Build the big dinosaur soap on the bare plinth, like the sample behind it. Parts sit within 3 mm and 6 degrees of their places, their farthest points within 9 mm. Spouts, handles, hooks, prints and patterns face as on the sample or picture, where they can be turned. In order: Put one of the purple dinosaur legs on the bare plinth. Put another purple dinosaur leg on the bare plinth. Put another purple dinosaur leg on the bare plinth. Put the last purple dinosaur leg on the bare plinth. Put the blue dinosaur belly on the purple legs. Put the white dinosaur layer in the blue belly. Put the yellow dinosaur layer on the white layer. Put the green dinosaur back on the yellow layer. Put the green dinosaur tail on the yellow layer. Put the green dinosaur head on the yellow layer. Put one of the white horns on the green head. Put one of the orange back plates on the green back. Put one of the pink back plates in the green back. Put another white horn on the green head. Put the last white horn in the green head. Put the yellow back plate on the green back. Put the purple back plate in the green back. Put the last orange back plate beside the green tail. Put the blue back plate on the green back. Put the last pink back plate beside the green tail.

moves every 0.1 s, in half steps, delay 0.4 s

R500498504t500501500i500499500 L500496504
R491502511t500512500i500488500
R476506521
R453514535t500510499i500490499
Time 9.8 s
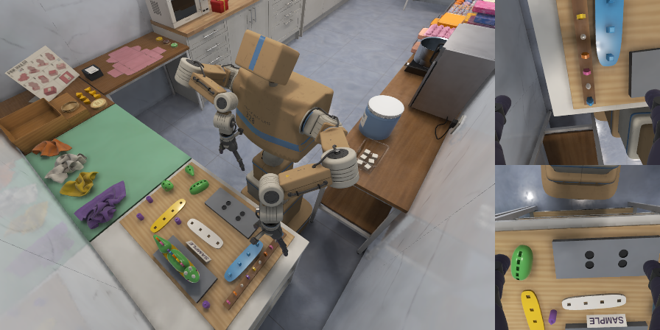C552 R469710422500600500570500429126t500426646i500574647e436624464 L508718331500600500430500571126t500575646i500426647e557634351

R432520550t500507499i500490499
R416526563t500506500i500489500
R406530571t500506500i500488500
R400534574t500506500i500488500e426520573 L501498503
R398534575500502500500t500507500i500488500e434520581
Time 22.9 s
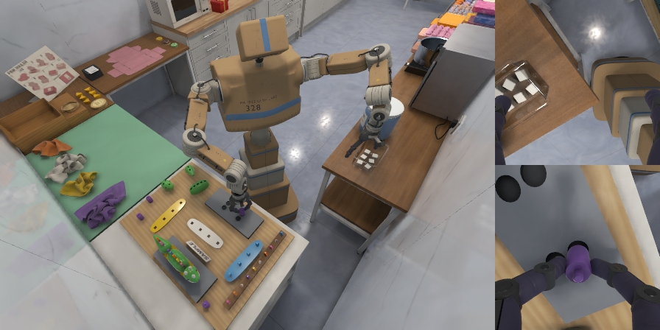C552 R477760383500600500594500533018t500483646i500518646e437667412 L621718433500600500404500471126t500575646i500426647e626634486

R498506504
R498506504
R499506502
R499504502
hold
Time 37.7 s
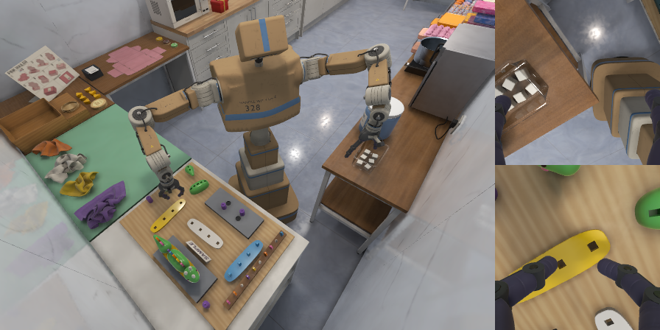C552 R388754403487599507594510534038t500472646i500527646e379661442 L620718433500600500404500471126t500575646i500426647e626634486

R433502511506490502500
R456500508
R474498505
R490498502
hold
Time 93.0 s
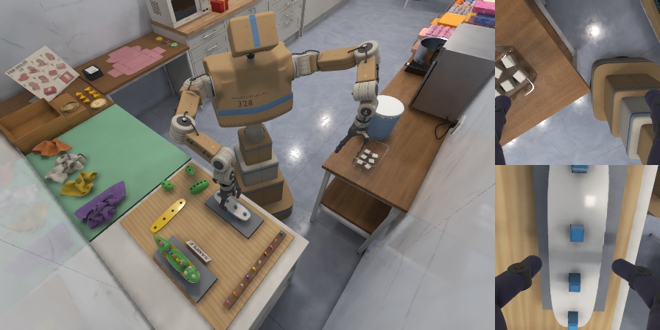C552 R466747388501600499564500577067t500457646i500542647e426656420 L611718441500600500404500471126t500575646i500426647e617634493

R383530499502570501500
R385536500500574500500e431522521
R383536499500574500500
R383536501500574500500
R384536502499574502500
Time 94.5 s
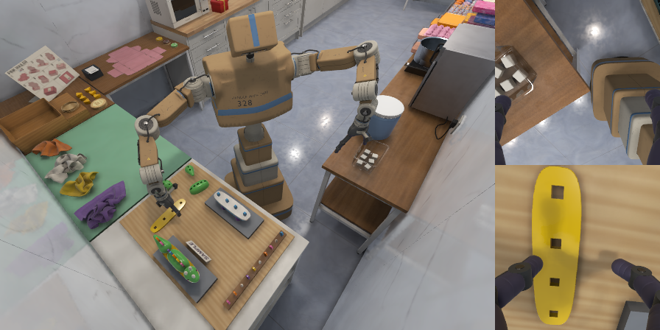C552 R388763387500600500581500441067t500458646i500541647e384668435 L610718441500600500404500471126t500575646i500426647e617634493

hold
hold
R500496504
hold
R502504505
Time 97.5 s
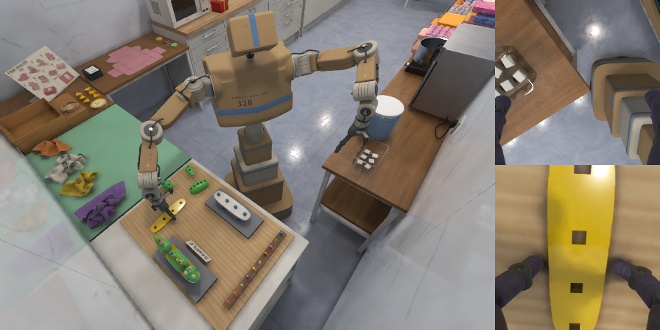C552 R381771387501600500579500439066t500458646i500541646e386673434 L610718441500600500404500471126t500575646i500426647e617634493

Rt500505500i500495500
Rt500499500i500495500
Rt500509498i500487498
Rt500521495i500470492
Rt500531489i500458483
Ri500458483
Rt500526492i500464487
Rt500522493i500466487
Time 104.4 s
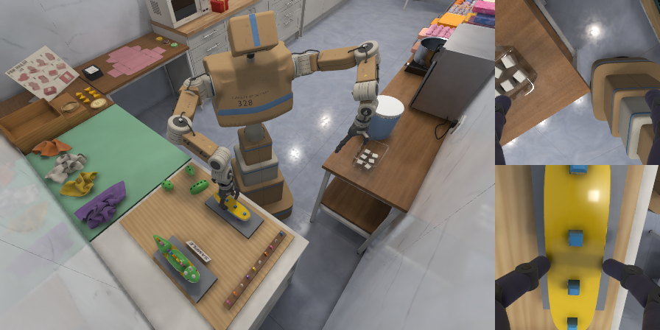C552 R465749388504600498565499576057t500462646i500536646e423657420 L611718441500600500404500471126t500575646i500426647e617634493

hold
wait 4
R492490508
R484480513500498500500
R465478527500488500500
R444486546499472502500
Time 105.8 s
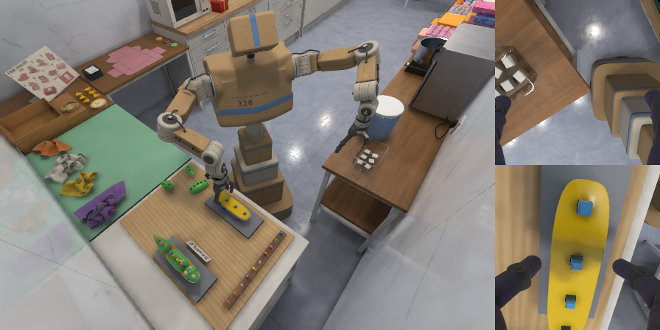C552 R457746395503600498554500584069t500457646i500542647e414654422 L611718441500600500404500471126t500575646i500426647e617634493

R418512568501426503500e429500542
R418516568501426503500
R419522566500430504500
R431530558501444503500
R447534545501464503500e459534537
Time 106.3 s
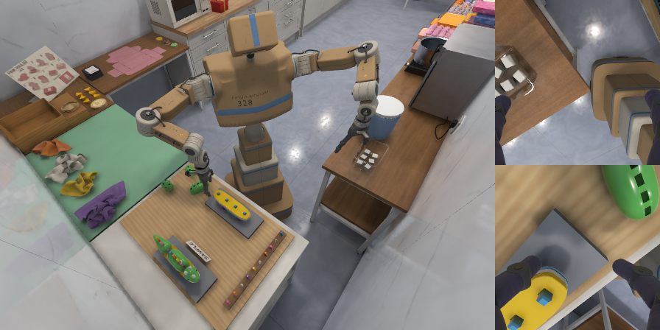C552 R435749413502600499491502600069t500457646i500542647e392654430 L611718441500600500404500471126t500575646i500426647e617634493

R466532529501482503500
R483526515
R494512504
R499504502
hold
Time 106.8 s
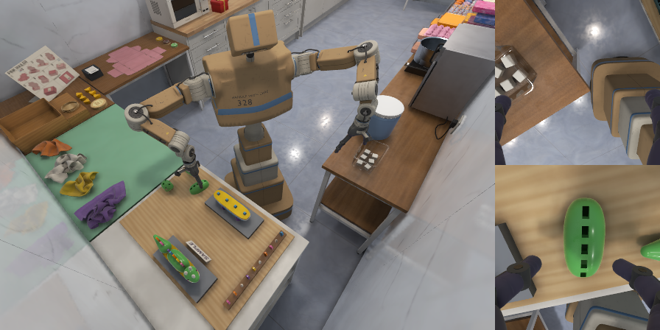C552 R417757427500600500445501584069t500457646i500542647e375659443 L610718441500600500404500471126t500575646i500426647e617634493

hold
hold
hold
R502496501
R504496502
R504496502
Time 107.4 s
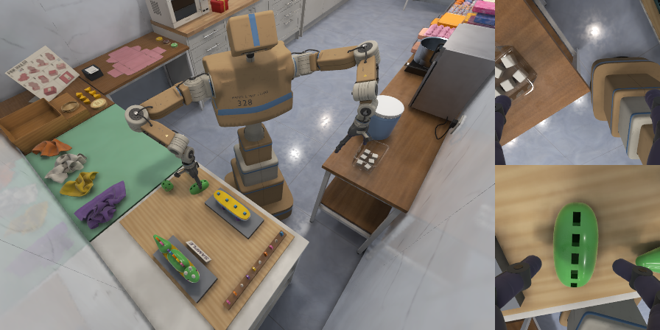C552 R416759428500600500444500583069t500457646i500542647e374661445 L610718441500600500404500471126t500575646i500426647e617634493

hold
hold
R499500502e497512501
R499510502e501514498
R499522502
R502528501
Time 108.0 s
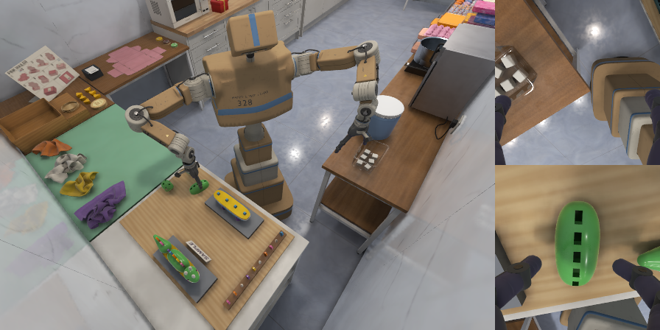C552 R416759427500600500444500583069t500457646i500542647e374661444 L610718441500600500404500471126t500575646i500426647e617634493

R501534503e505522493
R499530502
R499526502
R501518503
R501512503
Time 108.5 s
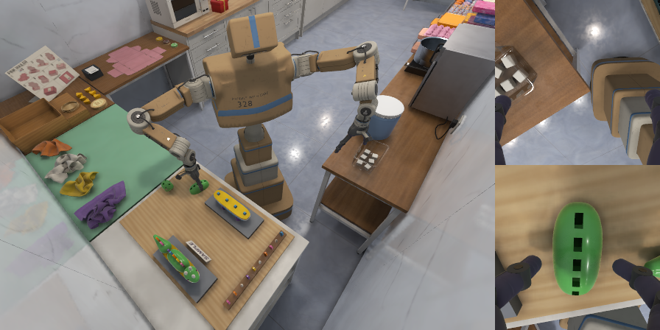C552 R416765427500600500444500583069t500457646i500542647e375664444 L610718441500600500404500471126t500575646i500426647e617635493

hold
R499500502
hold
hold
Rt500505500i500495500
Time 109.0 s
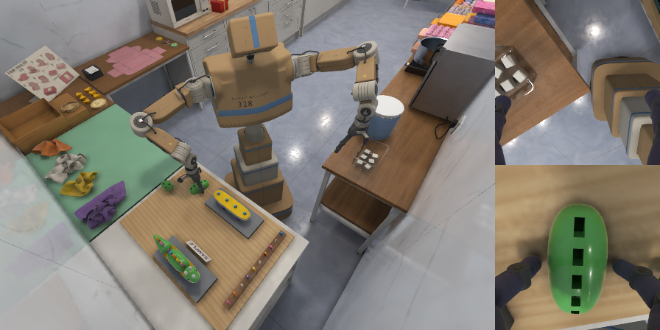C552 R416771427500600500444500583069t500457646i500542647e376668443 L610718441500600500404500471126t500575646i500426647e617635493

hold
Rt500505500i500495500
Rt500505500i500495500
Rt500505500i500495500
Rt500505500i500495500
Rt500501500i500499500
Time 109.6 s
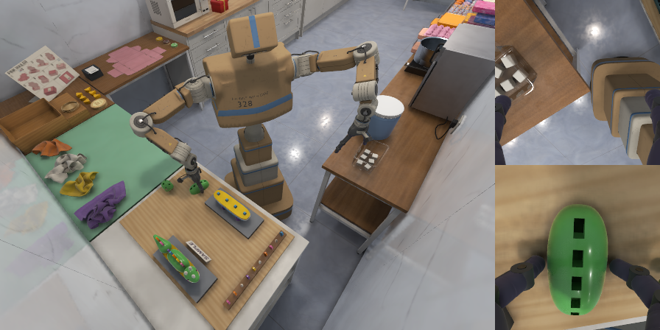C552 R416771427500600500444500583061t500461646i500539647e376668443 L610718441500600500404500471126t500575646i500426647e617635493

Rt500510498i500484497
Rt500521494i500469490
Rt500528491i500459484
hold
Rt500529491i500459484
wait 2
R501478503
R502458501500502500500
R505434498500508500500
R515416491500516500500
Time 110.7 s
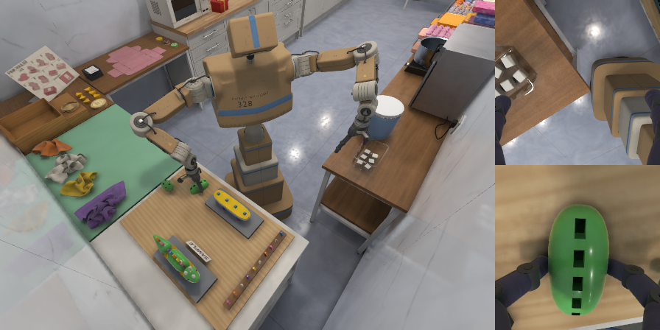C552 R416771427500600500444500583050t500467646i500533646e376668443 L610718441500600500404500471126t500575646i500426647e617635493

R531406478500534500500
R547412465500550500500
R566428450500562500500e561448447
R582444439500570500500e587440436
R588458433500572500500e599446439
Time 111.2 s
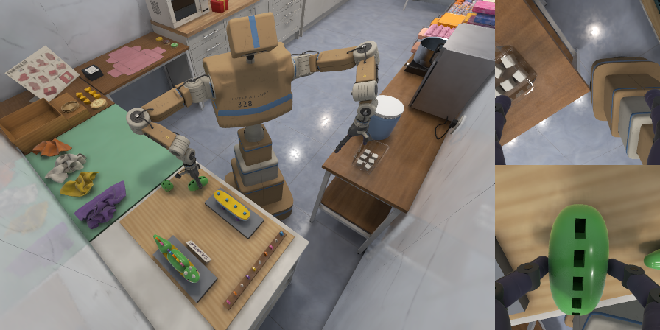C552 R417759426500600500449501586050t500467646i500533646e374664444 L610718441500600500404500471126t500575646i500426647e617635493

R592468430500572500500
R593472428500574500500
R591476432500570500500e609484461
R591482432498566499500e613486469
R585488436498554499500e607498477
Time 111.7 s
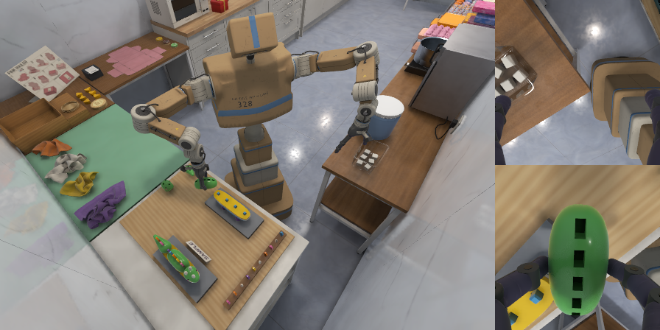C552 R435742412500600500502500600050t500467646i500534646e390651432 L610718441500600500404500471126t500575646i500426647e617635493

R566504451498534499500
R548516463498518499500
R523520481
R505514493498502499500
R498506499
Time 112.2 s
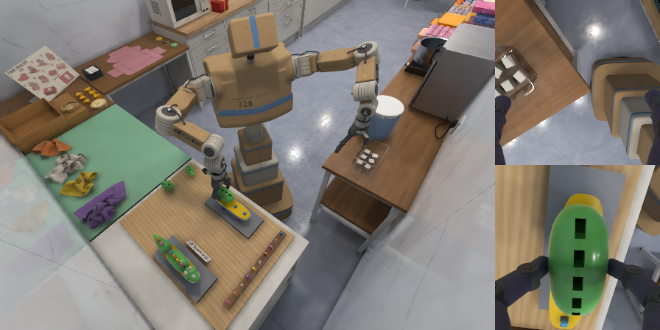C552 R459738394500600500558500581050t500467646i500533646e418647423 L611718441500600500404500471126t500575646i500426647e617635493

hold
R498498504498500499500
hold
hold
hold
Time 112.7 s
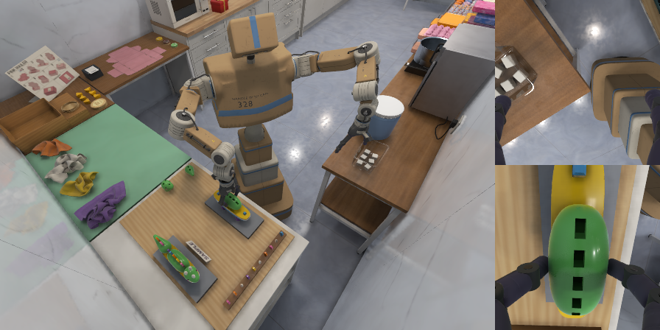C552 R466742388500600500565500576050t500467646i500533646e427651421 L611718441500600500404500471126t500575646i500426647e617634494

hold
R497496503
R494496504
hold
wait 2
R499498502
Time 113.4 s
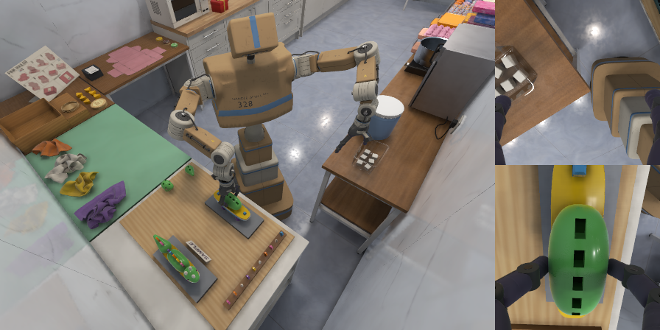C552 R466742388500600499565500576050t500467646i500533646e427651421 L611718441500600500404500471126t500575646i500426647e617635494

R499502502
R499506502502498501500
R499506502
R499506502
R497506503
R497508503
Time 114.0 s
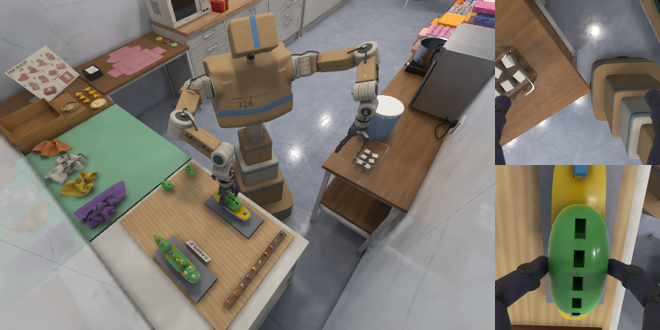C552 R465743388500600500565500576050t500467646i500533646e426652421 L611718441500600500404500471126t500575646i500426647e617635494

R497508503
R499508502
R499508502
R499510502
R498510504
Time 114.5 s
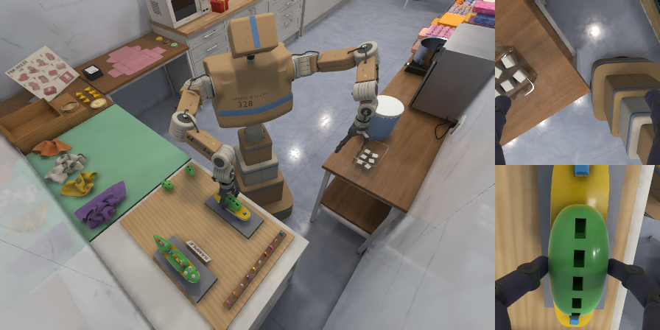C552 R465745388500600500564500577050t500467646i500533646e427653421 L611718441500600500404500471126t500575646i500426647e617635494

R498508504
hold
R499496502
hold
hold
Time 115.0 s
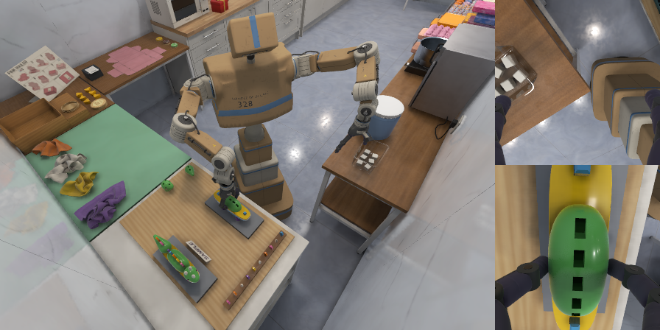C552 R465748388500600500564500577050t500467646i500534646e428655420 L611718441500600500404500471126t500575646i500426647e617635493

R498498504
hold
hold
Rt500519495i500472492
Rt500504499i500493499
Rt500498500i500501500
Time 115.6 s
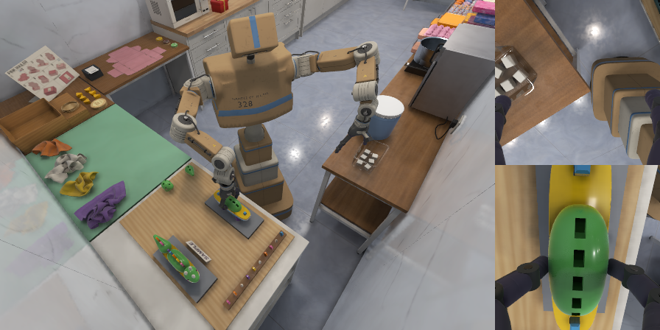C552 R465748388500600500564500577050t500467646i500533646e428655420 L611718441500600500404500471126t500575646i500426647e617635493

Rt500497500i500503500
Rt500495500i500506500
Rt500494500i500506500
Rt500496500i500504500
hold
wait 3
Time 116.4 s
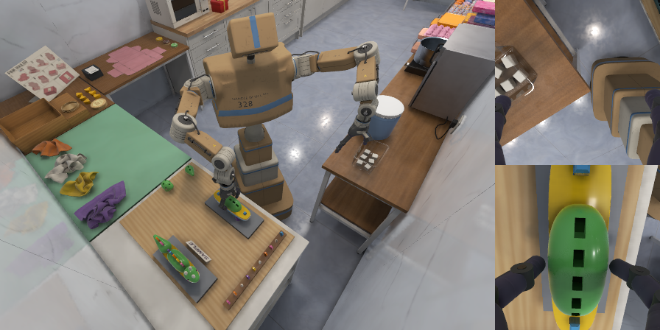C552 R465748388500600500564500577064t500459646i500540646e428655420 L611718441500600500404500471126t500575646i500426647e617635493

hold
R498492504
R498478504
R496460505501498498500
R488448512501492498500
R480446522500478500500
R468462535500458500500
R460482540500440500500
R459494541502430501500
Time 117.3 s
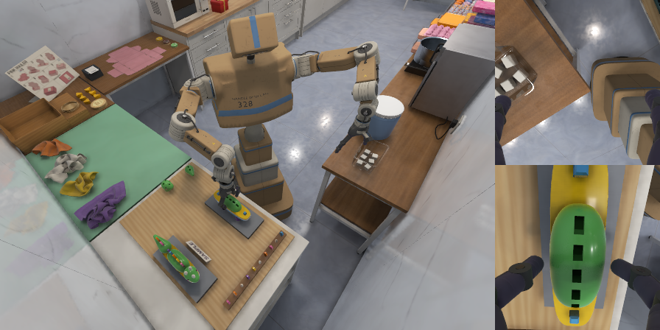C552 R465744388500600500564500577065t500459646i500541646e427653421 L611718441500600500404500471126t500575646i500426647e617635494

R463502537502430501500
R467506534500430500500
R468508535501428498500e472490510
R468508535502426501500
R468510535502428501500
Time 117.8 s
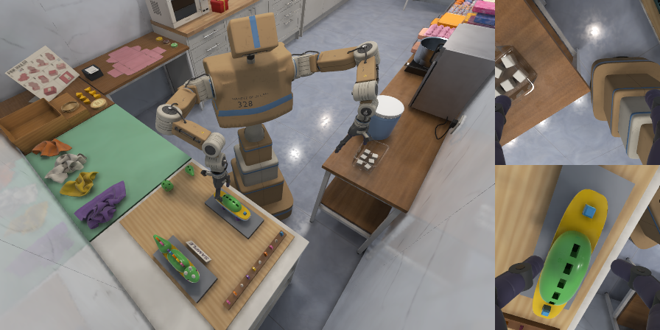C552 R457736396500600500528500596065t500459646i500541646e415646423 L611718441500600500404500471126t500575646i500426647e617635494

R469510533500430500500
R467512534501428498500
R469510533501428498500e466512510
R468512535500426500500e468516509
R468512535500428500500
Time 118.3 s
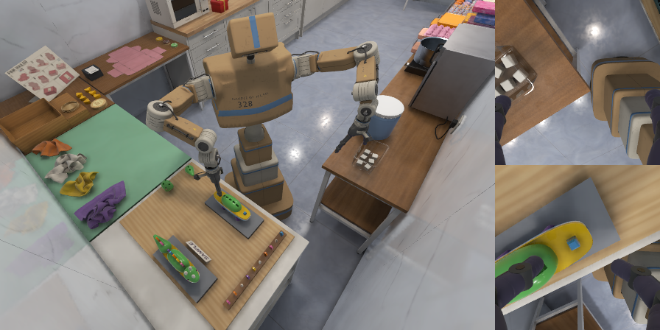C552 R449739405500600501464499593065t500459646i500541646e406644426 L611718441500600500404500471126t500575646i500426647e617635493

R468512535502428501500
R469510533500428500500e471516512
R469510533500428500500e471522512
R469512533500428500500
R469512533500428500500
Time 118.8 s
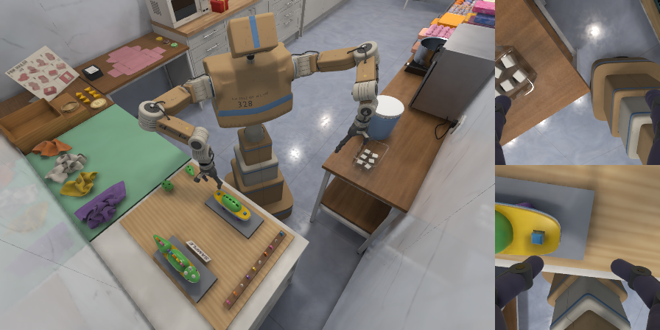C552 R441742413500600501415500552065t500459646i500541646e397646429 L611718441500600500404500471126t500575646i500426647e617635493

R469514533500430500500
R469516533500428500500
R468520536500430500500e471530518
R465528537500436500500
R466536536500450500500
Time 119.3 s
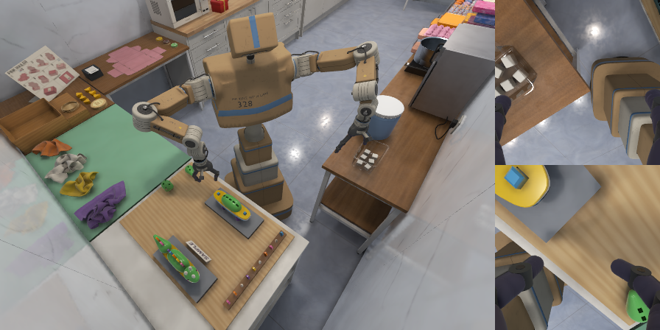C552 R433746421500600500401500489065t500459646i500541646e388650433 L610718441500600500404500471126t500575646i500426647e617635493

R473538528500468500500
R486528518500484500500e488530508
R494516508
hold
R500500500
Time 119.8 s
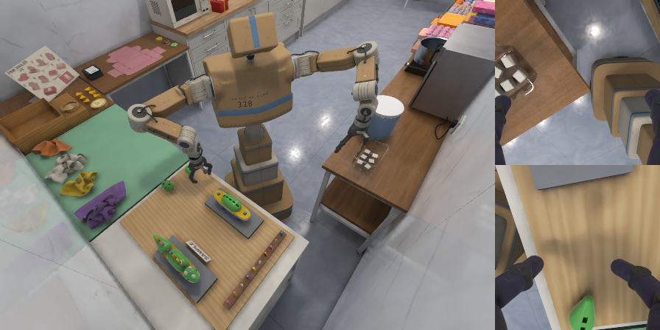C552 R424753430500600500423500436065t500459646i500541646e380657439 L610718441500600500404500471126t500575646i500426647e617635493

hold
hold
hold
hold
R503496503
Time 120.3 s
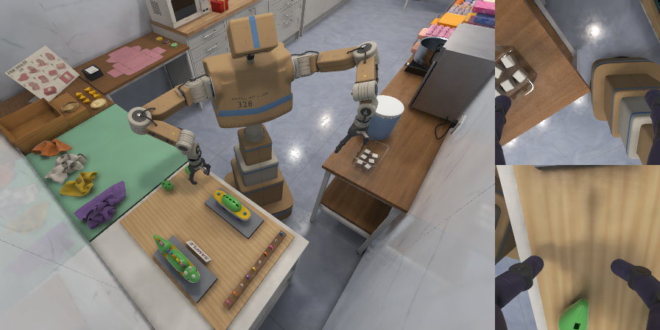C552 R422758432500600500427500431065t500459646i500541646e378661440 L610718441500600500404500471126t500575646i500426647e617635493

R504496502
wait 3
B499500498
B495497486
B489494468
B483491452
B480490444
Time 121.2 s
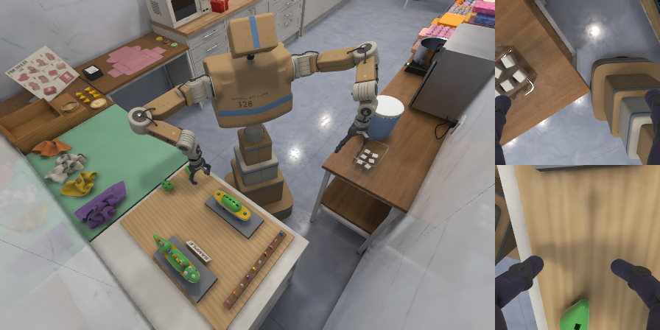C552 R423758432500600500427500431065t500459646i500541646e378661440 L610718441500600500404500471126t500575646i500426647e617635493

B480490445
B484492455
B491495473
hold
hold
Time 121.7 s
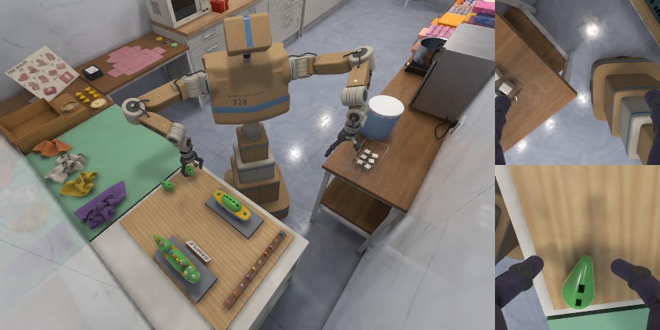C552 R408758446500600500419500441065t500459646i500541646e364661460 L595718432500600500401500484126t500575646i500426647e608635484

hold
hold
hold
R498512504
R499528502498500499500
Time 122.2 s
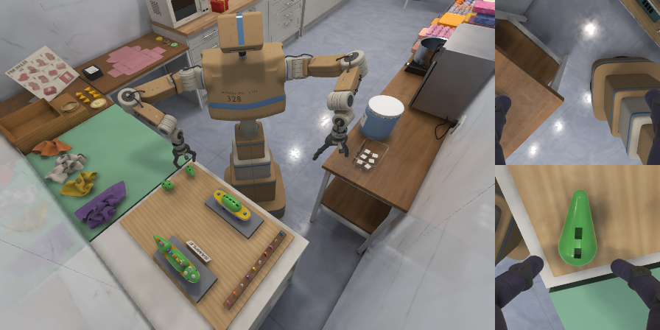C552 R399758457500600501415500448065t500459646i500541646e357661475 L584718427500600500400500492126t500575646i500426647e600635477

R499536502e500530500
R498538504
R498534504
R501530503
R501522503
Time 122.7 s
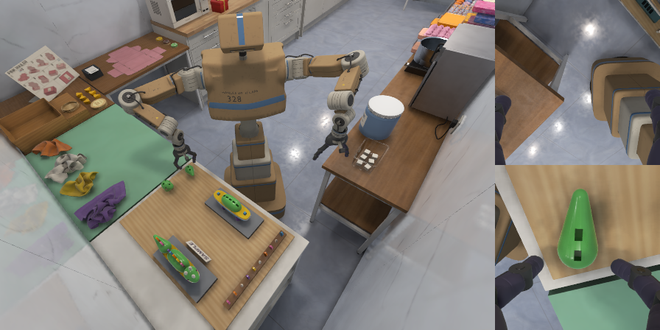C552 R398761458500600500415500448065t500459646i500541646e357662475 L584718427500600500400500492126t500575646i500426647e601635477

R501514503
hold
R499500502
hold
hold
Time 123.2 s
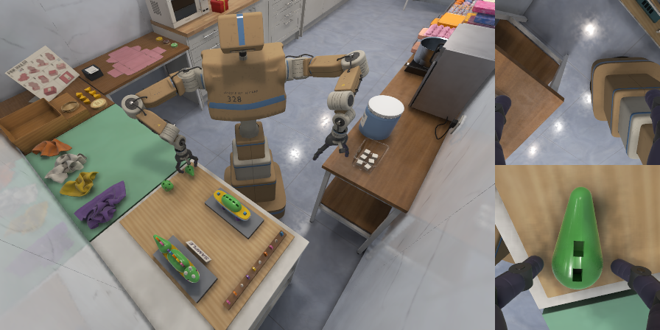C552 R398770458500600500415500448065t500459646i500541646e357668474 L584718427500600500400500492126t500575646i500426647e601635477

Rt500505500i500495500
hold
Rt500505500i500495500
Rt500505500i500495500
Rt500505500i500495500
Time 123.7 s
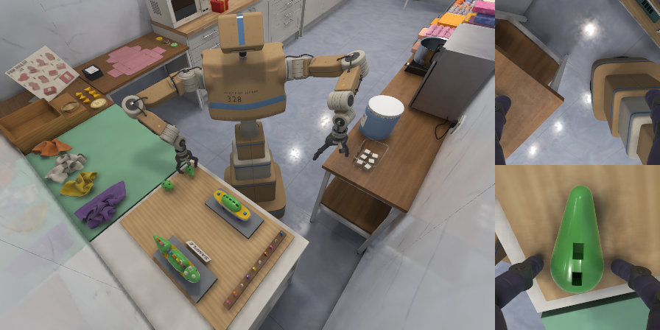C552 R398771458500600500415500448065t500459646i500541646e357669474 L584718427500600500400500492126t500575646i500426647e601635477

Rt500504500i500495500
Rt500499500i500495500
Rt500505499i500492499
Rt500516496i500477494
Rt500527492i500465487
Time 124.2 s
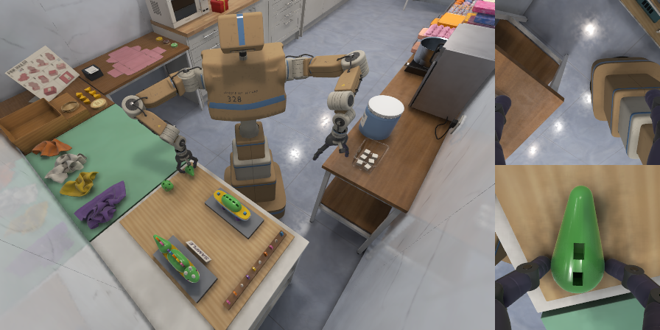C552 R398771458500600500415500448049t500467646i500533646e357669474 L584718427500600500400500492126t500575646i500426647e601635477

Rt500528490i500462484
Rt500529490i500461483
Ri500460483
hold
hold
R506482496
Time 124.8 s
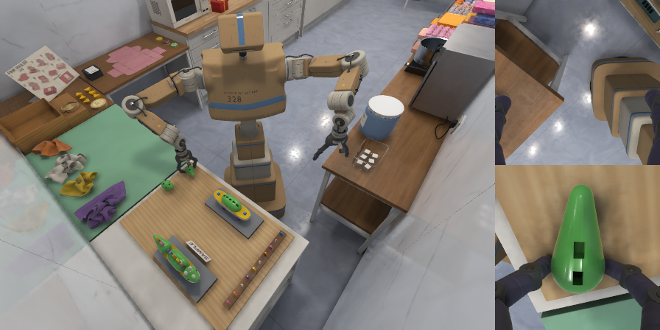C552 R398771458500600500415500448045t500469645i500531646e357669474 L584718427500600500400500492126t500575646i500426647e601635477

R514466488498504499500
R529458473500520500500
R541456459500540500500
R546460452500556500500
R542468457500566500500
R538474461500572500500
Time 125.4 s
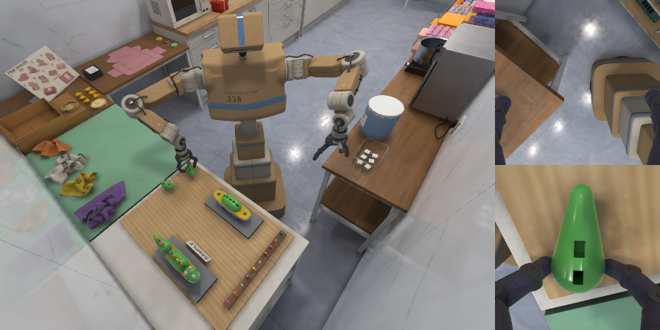C552 R400767456500600499413500450045t500469645i500531646e358668474 L584718427500600500400500492126t500575646i500426647e601635477

R537476463500572500500
R538478461500572500500
R537480463500570500500e540488467
R537478463498570499500
R535478463497572501500
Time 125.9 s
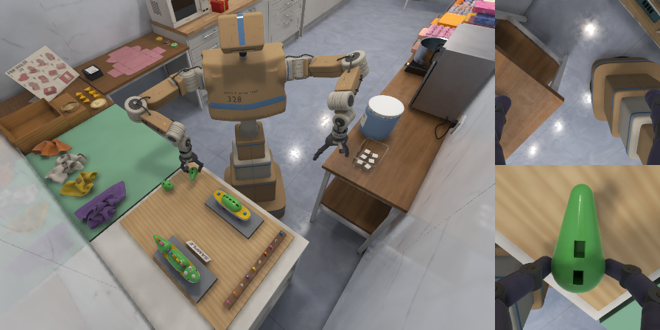C552 R411759444500600499400500503045t500469645i500531646e366664464 L584718427500600500400500492126t500575646i500426647e601635477

R535478463500572500500e544486473 Le495500496
R536478465500570500500e546480473
R537478463498572499500e547480476
R535478463500574500500e549478477
R533478462500570500500e550482479
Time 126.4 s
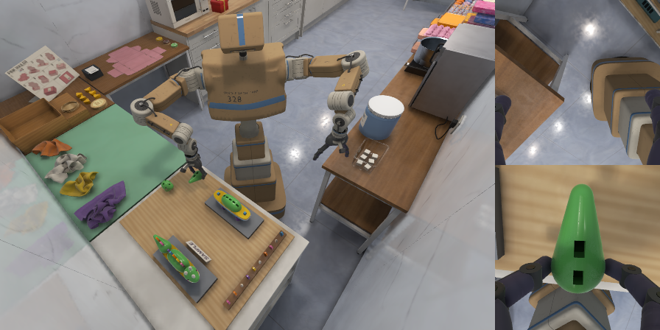C552 R420754434500600500422500563045t500469645i500531646e376661456 L584718427500600500400500492126t500575646i500426647e601635477

R535478463497570501500e551492480
R537478463497572501500e551490482
R534478464500572500500e550488484
R535478463500572500500e554488485
R536478461498572499500e562488487
